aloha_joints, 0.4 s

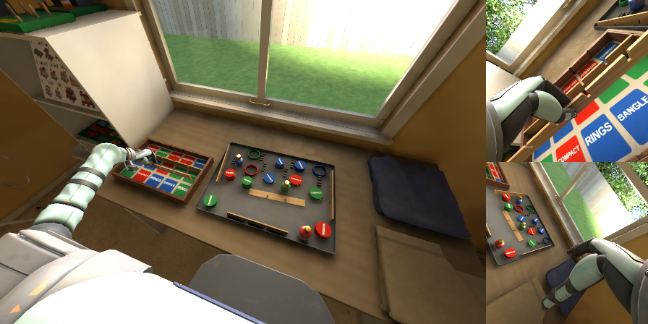R joints 116 133 -88 135 136 -81 29, 298 -363 442, -1 0 -100, 92 39 -1, 81, tips 13 -10 103, 18 89 104, 3 90 105. L joints -1 52 15 79 87 -64 -7, 408 571 85, 3 -6 -100, -100 1 -3, 0, tips 12 -33 105, 17 -45 106, 3 -46 105. Torso joints 300. Camera 102 26 664, 60 22 -77, 32 -95 -2
[-0.020, 0.913, 0.258, 1.372, 1.514, -1.110, -0.115, 0.00, 0.012, -0.033, 0.105, 0.017, -0.045, 0.106, 0.003, -0.046, 0.105, 2.025, 2.313, -1.528, 2.356, 2.374, -1.420, 0.501, 1.00, 0.013, -0.010, 0.103, 0.018, 0.089, 0.104, 0.003, 0.090, 0.105, 0.300]

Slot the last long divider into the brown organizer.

[-0.024, 0.889, 0.264, 1.358, 1.505, -1.078, -0.150, 0.00, 0.013, -0.048, 0.099, 0.016, -0.034, 0.101, 0.003, -0.042, 0.103, 2.025, 2.313, -1.528, 2.356, 2.374, -1.420, 0.501, 1.00, 0.013, -0.010, 0.103, 0.018, 0.089, 0.104, 0.003, 0.090, 0.105, 0.300]
